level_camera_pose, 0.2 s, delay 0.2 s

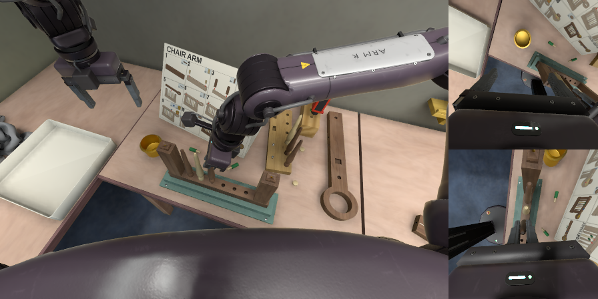R -44 462 239, -36 93 4, 11 0 99, 12. L -281 351 353, 0 100 0, 100 0 4, 110. Base. Camera 685, 0 86 51, 100 0 0
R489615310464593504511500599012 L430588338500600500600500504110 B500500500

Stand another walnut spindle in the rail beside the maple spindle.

R489618310464593504511500599000
